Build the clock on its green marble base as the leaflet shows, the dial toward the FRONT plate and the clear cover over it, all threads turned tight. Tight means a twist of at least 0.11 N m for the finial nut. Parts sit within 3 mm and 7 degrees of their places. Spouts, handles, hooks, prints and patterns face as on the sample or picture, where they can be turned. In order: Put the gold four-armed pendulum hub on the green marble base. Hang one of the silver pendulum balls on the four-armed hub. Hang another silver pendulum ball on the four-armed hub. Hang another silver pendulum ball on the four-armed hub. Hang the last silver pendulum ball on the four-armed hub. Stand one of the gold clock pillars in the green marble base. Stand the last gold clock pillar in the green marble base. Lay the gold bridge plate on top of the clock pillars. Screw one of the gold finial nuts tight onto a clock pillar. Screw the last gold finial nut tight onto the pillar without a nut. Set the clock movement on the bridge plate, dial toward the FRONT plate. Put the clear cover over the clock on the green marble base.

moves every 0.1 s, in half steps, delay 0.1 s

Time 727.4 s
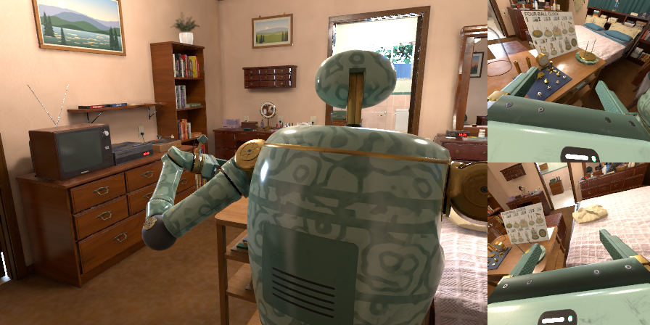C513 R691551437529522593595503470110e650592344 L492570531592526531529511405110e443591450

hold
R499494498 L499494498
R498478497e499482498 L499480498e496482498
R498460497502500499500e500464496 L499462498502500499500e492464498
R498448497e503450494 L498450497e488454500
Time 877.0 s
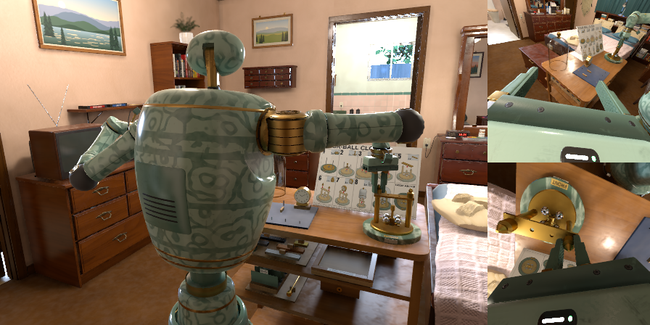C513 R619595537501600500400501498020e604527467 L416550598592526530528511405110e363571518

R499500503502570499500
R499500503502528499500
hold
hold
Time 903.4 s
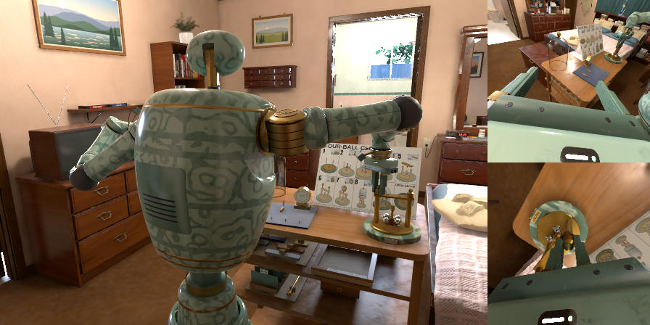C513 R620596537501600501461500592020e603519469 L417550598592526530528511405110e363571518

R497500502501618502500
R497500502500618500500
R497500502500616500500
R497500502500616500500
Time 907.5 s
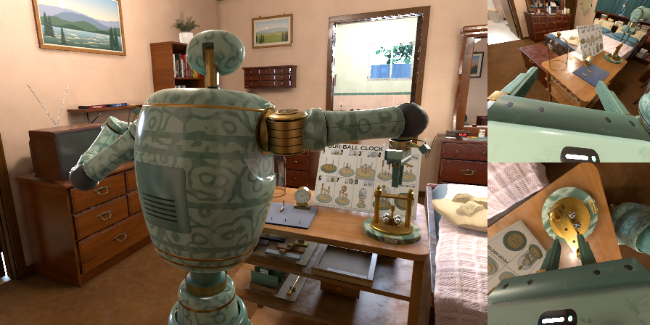C513 R635588530500600501437501422032e605523464 L416550598592526530528511405110e363571518

R535534484499482498500
R517524493
R503512498
hold
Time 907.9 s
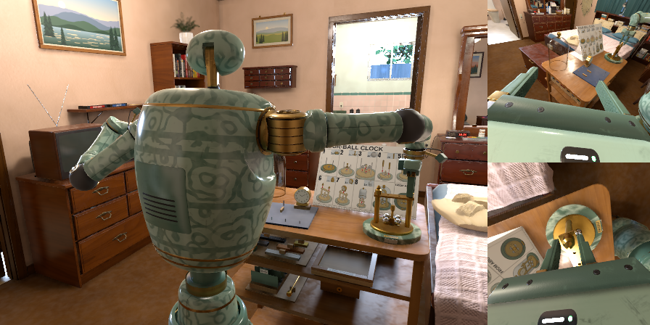C513 R643595526500600500448500415032e604527466 L416550598592526530528511405110e363571518

R500500500500500500500
hold
hold
R497498499500500500468
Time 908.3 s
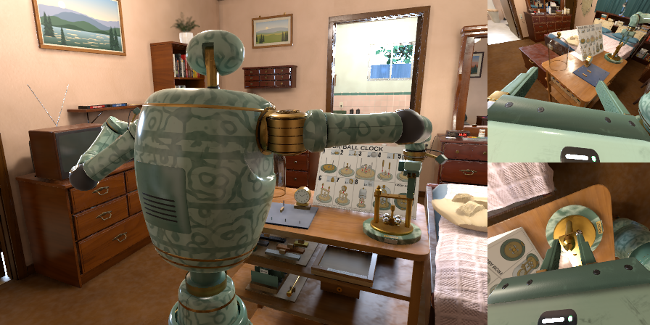C513 R644596526501600500448500415032e604527467 L416550598592526530528511405110e363571518

hold
R498498501500508500500
R498498501500518500500
R498498501500522500500
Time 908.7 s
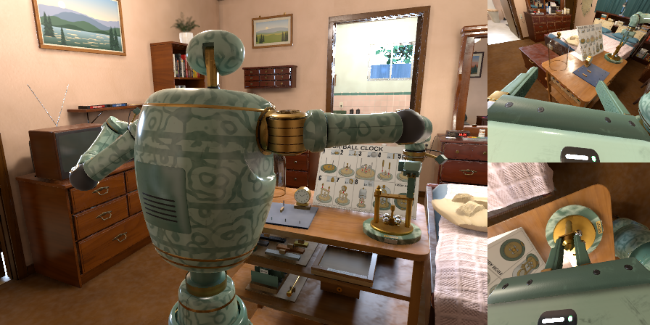C513 R643596526501600500446500416021e604527466 L416550598592526530528511405110e363571518

R498498501500522500500
R498498501500518500500
R498498501500512500500
R498498501502508499500
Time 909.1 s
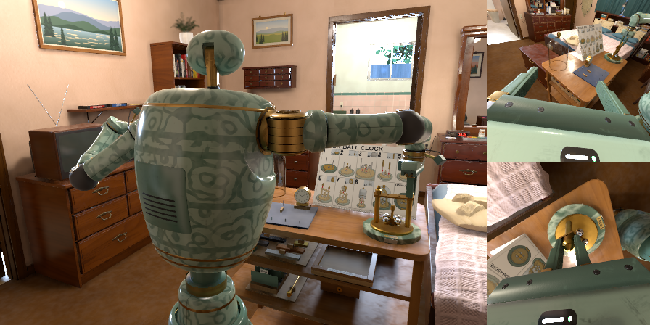C513 R643596526501600500434500425021e604527466 L416550598592526530528511405110e363571518

R500498500500498500500
hold
hold
hold
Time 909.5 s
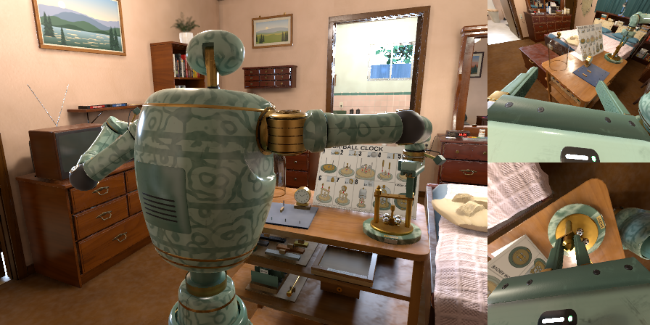C513 R643596526501600500434500425021e604527466 L416550598592526530528511405110e363571518

hold
R500498500500512500500
R500498500500524500500
R500498500500520500500
R500498500500510500500
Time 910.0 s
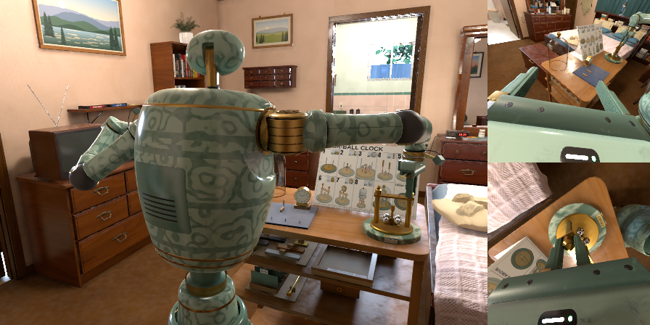C513 R643596526501600500429500430021e604528466 L416550598592526530528511405110e363571518

hold
hold
R500498500500502500540
R500498500500502500540
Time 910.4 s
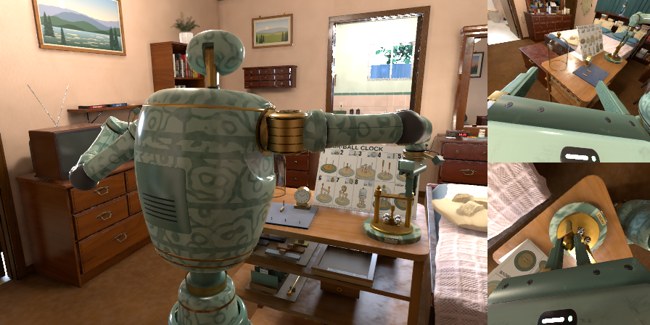C513 R643596526501600500426500433021e604528466 L416550598592526530528511405110e363571518

R500498500500502500540
R499500498500500500532
hold
hold
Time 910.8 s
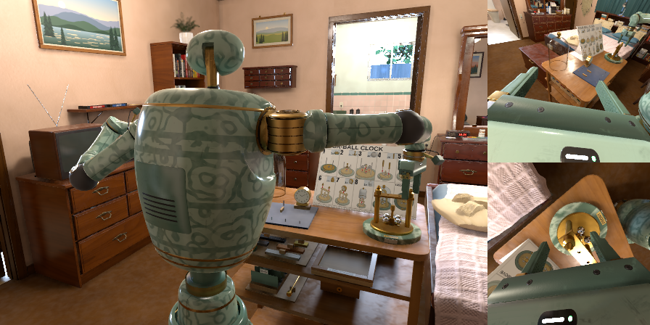C513 R643596526501600500426500433086e604528466 L416550598592526530528511405110e363571518

R500498500
R500488500
R498472501
R494448501499496498500
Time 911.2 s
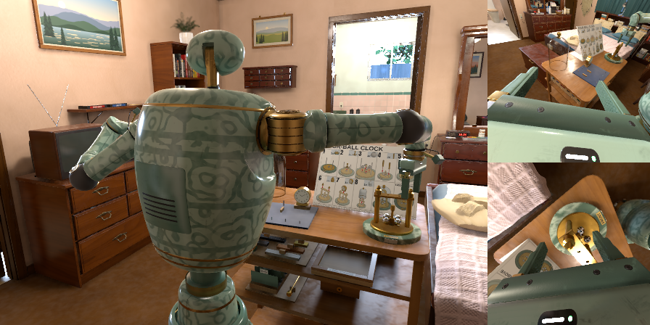C513 R643594526501600500426500433086e604527466 L416550598592526530528511405110e363571518

R488432507499490498500
R469438518498480497500
R450460530495470496500
R441482537494462494500
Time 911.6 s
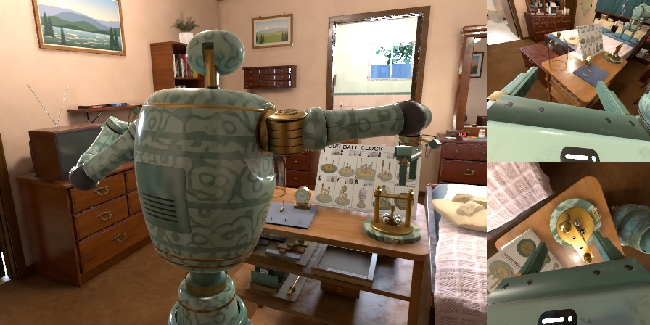C513 R639582529503600499433501426086e604521465 L416550598592526530528511405110e363571518

R442494539493460492500
R442502536495460491500
R442506536496460493500
R442510536498460492500
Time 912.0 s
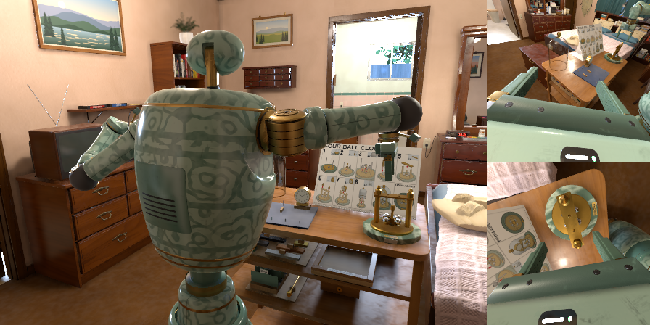C513 R627582537509599496457501410086e603519469 L416550598592526530528511405110e363571518

R443512538498460492500
R442514536498460492500
R443514538498460492500
R443516538499462491500
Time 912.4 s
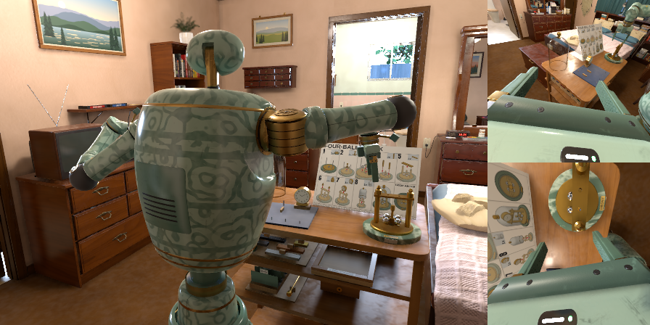C513 R615584545516599498485500401086e602518474 L416550598592526530528511405110e363571518

R443516538500462493500
R443516538502460492500
R443514538502460492500
R443516538502460492500
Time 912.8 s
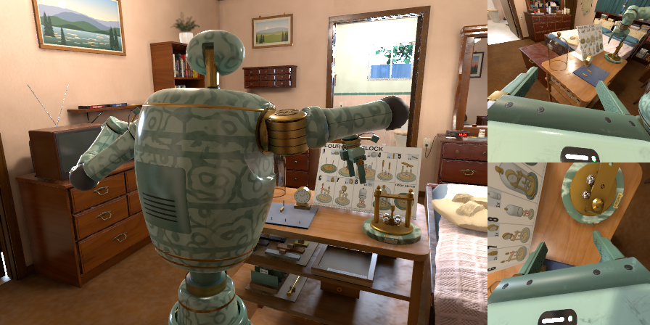C513 R604588553522597503513500401086e601519480 L416550598592526530528511405110e363571518

R442516539502462492500
R445516540504462491500e485502534
R443514541505460492500e484500532
R442514539505460492500
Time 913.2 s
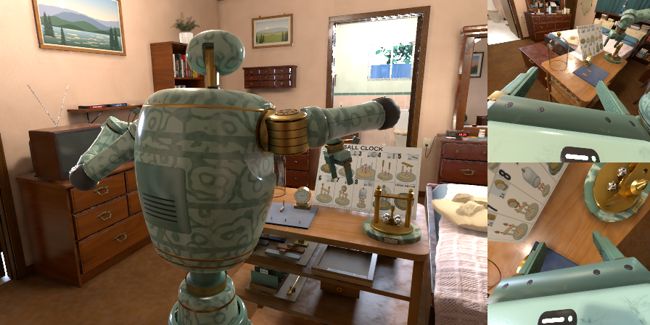C513 R592591562527596512540500408086e598520487 L416551598592526530528511405110e363571518

R442516539505460492500
R442516539505460492500
R440514540506460494500
R440514540506462494500
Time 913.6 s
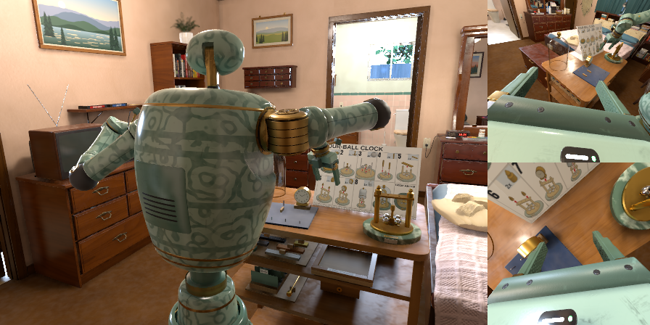C513 R580594570527594522565500424086e594521494 L416550598592526530528511405110e363570518

R440516540509462495500
R441516542509460495500
R441518542507460496500
R444522542507462496500
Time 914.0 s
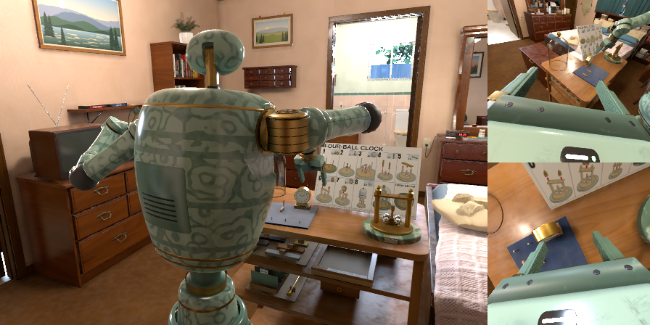C513 R567598579523591534583500445086e590524500 L416550598592526530528511405110e363570518

R448530542508466498500
R464530533506478499500
R483524522504488500500
R496512509
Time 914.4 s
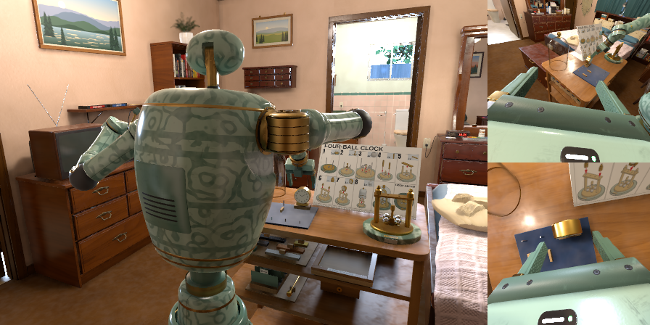C513 R558604587517589542593500463086e586529506 L416550598592526530528511405110e363570518

R499504503
R500500500
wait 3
R502498499
hold
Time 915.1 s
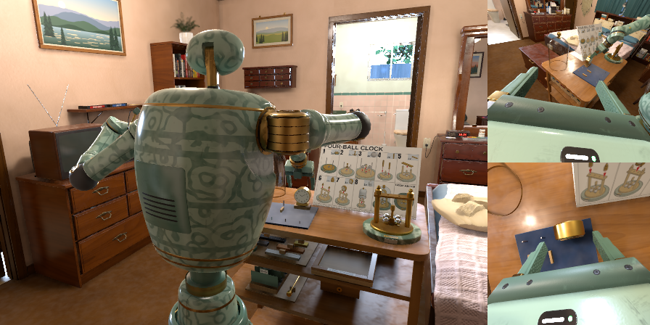C513 R558605588516589542593500464086e585531507 L416550598592526530528511405110e363570518

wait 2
R503504501
R503512505
R505526513
R506538518499500498500
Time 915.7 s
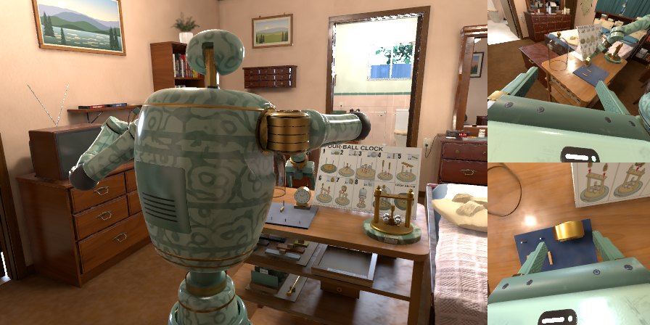C513 R559606588516589542593500463086e585532507 L416550598592526530528511405110e363570518

R509544520
R508542518
R506532515e486518511
R503520510
